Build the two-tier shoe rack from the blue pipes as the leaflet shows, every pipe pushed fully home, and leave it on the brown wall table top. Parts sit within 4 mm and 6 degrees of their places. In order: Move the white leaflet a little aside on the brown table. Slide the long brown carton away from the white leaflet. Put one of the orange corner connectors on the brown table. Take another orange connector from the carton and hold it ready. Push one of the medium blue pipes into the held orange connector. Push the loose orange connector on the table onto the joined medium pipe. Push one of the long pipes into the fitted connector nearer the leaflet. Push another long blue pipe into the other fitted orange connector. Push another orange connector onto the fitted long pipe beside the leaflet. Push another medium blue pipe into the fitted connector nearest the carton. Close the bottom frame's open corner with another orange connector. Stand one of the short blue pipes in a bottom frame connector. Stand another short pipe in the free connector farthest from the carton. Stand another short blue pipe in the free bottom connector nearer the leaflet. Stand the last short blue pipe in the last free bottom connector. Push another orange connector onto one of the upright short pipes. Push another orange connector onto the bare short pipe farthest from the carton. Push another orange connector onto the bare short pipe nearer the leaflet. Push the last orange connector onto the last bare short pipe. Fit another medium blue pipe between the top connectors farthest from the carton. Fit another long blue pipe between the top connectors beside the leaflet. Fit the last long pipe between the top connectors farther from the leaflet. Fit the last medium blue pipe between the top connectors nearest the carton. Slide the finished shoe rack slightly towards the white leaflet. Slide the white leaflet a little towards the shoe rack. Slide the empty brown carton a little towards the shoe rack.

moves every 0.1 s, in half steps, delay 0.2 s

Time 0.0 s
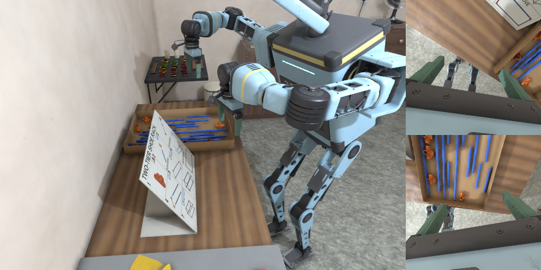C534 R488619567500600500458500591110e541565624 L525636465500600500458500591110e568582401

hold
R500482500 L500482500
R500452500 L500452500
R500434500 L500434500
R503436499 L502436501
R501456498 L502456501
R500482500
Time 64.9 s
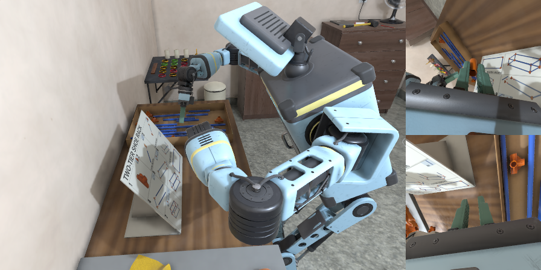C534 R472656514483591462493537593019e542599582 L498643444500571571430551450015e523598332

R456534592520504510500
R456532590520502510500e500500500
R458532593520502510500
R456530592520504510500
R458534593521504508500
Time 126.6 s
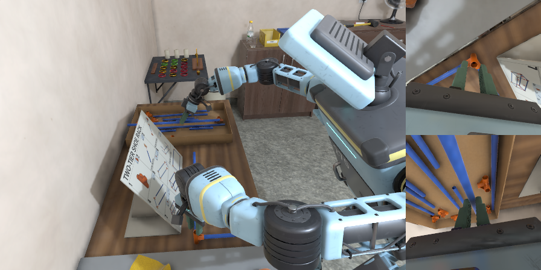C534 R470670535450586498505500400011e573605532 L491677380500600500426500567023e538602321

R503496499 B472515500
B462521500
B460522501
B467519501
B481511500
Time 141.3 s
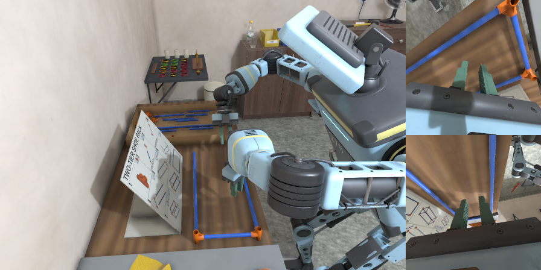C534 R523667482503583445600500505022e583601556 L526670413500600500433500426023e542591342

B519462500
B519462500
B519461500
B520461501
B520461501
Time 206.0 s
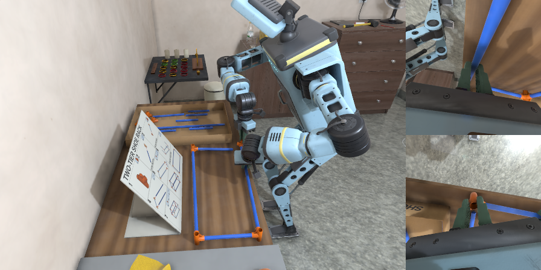C534 R547683506500600502544502410015e531616580 L544688467500586551400500501011e603607404

R495500502500498500500
R494500500500488500500
R494500500500476500500
R494500498500470500500
R494500498500468500500
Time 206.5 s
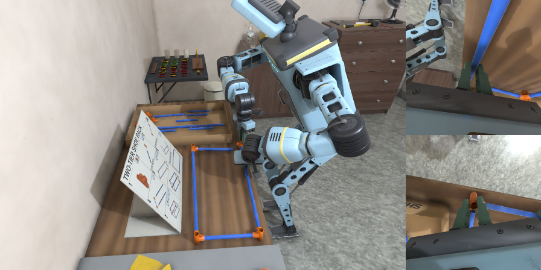C534 R546683507501600502550501413015e531616581 L543688467500586551400500499011e603607404

R497500497500470500500e503506497
R497500497500474500500e505518498
R500502496500484500500 L499500502
hold
R501500498
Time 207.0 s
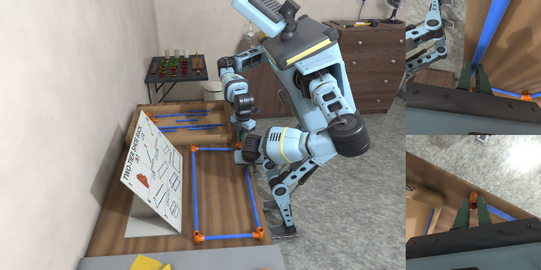C534 R545683506501600502571501430015e532618580 L544688467500586551400500500011e603607404

hold
hold
hold
Re502516501
Re506532502
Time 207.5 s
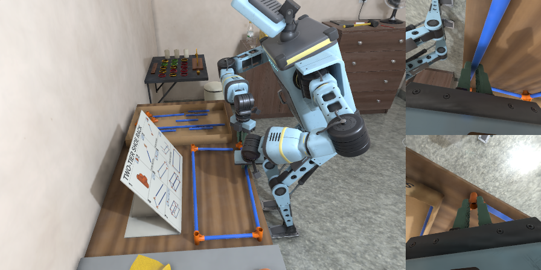C534 R545683505500600502572501430015e532618580 L544688467500586551400500501011e603607404

Re507536503
R501500498
R500502494
R501500492
R501500492
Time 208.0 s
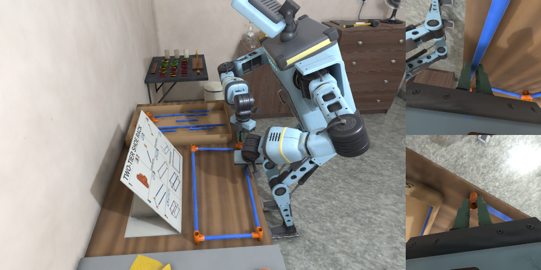C534 R545683505500600502572501430015e533624580 L544688467500586551400500501011e603607404

R500500494e506512496
R500500496e508518497
Re505516498
R501502496
Re505512498
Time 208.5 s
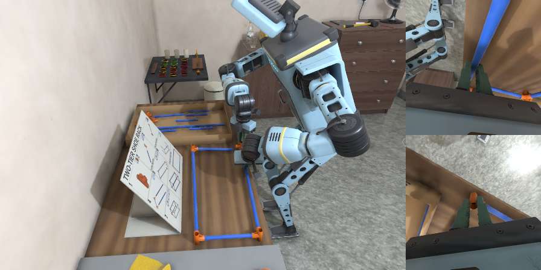C534 R545683503500600502572501430015e534627579 L543688467500586551400500501011e603607404

hold
hold
hold
R501500498 L499498502502500501511
hold
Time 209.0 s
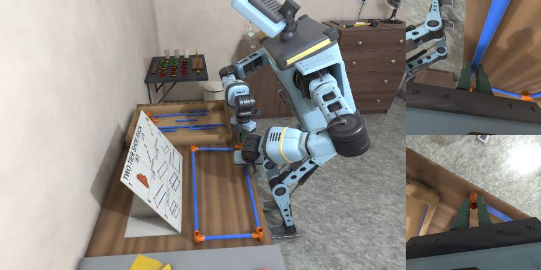C534 R545683503500600503572502430015e535628579 L544688467500586551400500501011e603607404

hold
hold
hold
L500488500
L500472500
L500464500
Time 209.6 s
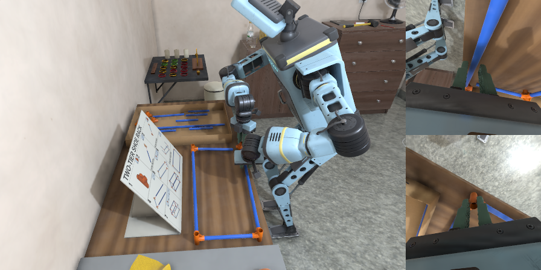C534 R545683503500600502572501430015e535628579 L543688467500586551400500501022e603607404

L502466501
L500478500
L500492500
hold
hold
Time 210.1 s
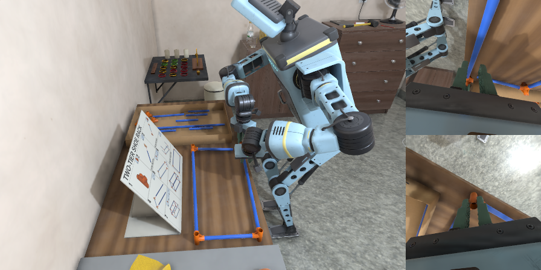C534 R545683503500600502572501430015e535628579 L543680467500586551400500501022e606605403

hold
R499500502 B500501500
R500500506 B500503500
R501500509 B500504500
R500500511 B500506500
R499500514 B500508500
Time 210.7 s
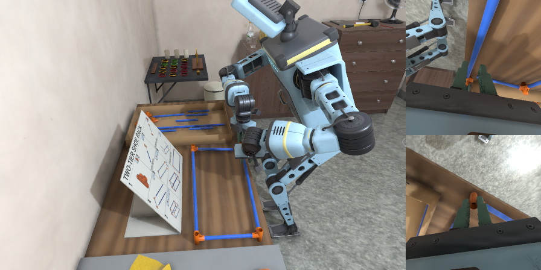C534 R545683503500600502572501430015e535628579 L543680467500586551400500501022e606605403

R499500519 B500509500
R498500521 B500510500
R500500523 B500512500
R501500526 B500513500
R501500526 B500514500
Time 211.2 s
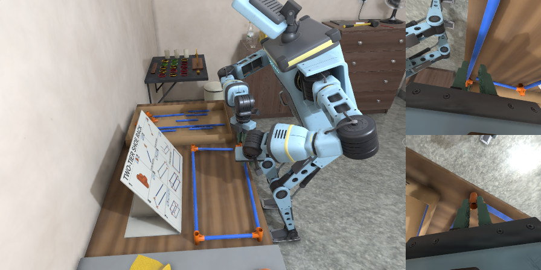C534 R545683503500600502572501430015e533629579 L544680461500586551400500501022e606605397

R500500528 B500515500
R498500532 B500515500
R498500532 B500515501
R498500532 B500516501
R498500532 B500516500
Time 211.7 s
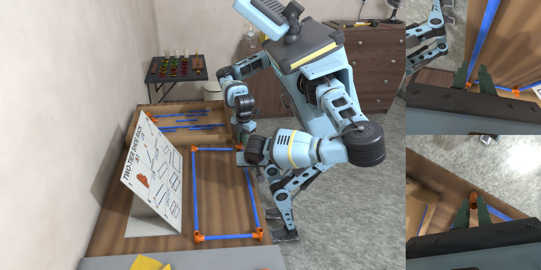C534 R545683503500600502572501430015e531629578 L544680453500586551400500501022e606605389

R499500530 B500516500
R499500530 B500516500
R499500530 B500515500
R500500528 B500514500
R500500528 L500500500 B500513500
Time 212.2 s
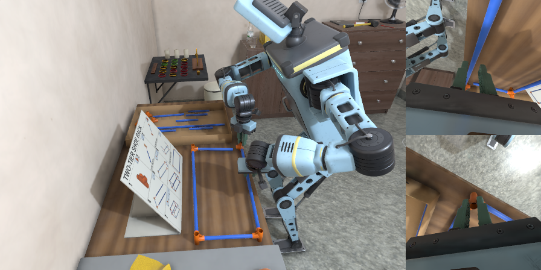C534 R545683503500600502572501430015e529630578 L544680444500586551400500501022e607605380

R499500525 B500512500
R500500522 B500511500
R499500519 B500510500
R501500515 B500508500
R499500513 B500506500
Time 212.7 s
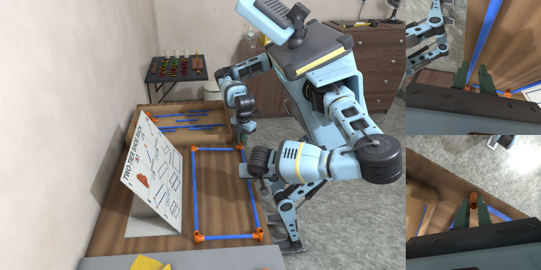C534 R545683503500600502572501430015e529630577 L544680437500586551400500501022e607605374

R500500511 B500505500
R500500506 B500503500
hold
hold
hold
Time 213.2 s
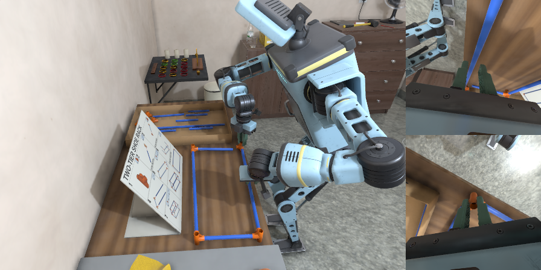C534 R545683503500600502572501430015e529630577 L544680435500586551400500501022e607605371

hold
R500500500
hold
hold
hold
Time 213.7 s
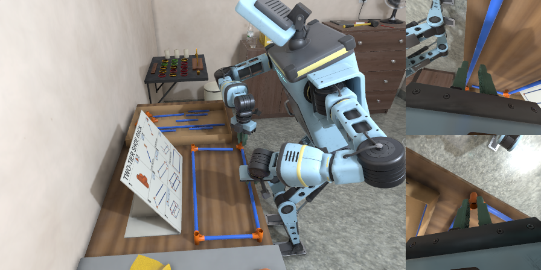C534 R545683503500600502572501430015e529630577 L544680435500586551400500501022e607605371

L500472500
L499442502500502500500
L492426514497508503500
L479424533494518504500
L465446553490532505500
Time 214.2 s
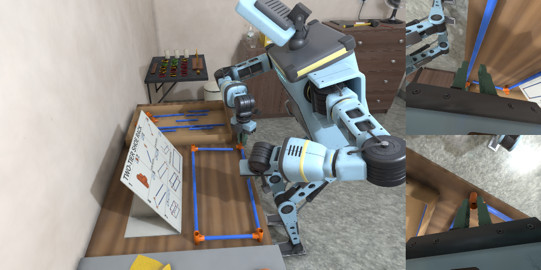C534 R545683503500600502572501430015e529630577 L544670437500586550400499503022e608604371

L454474570486544508500
L448490579486550508500
L447498580489552506500e362514545
L447500580489552506500e365506559
L450500579490552505500e374508571
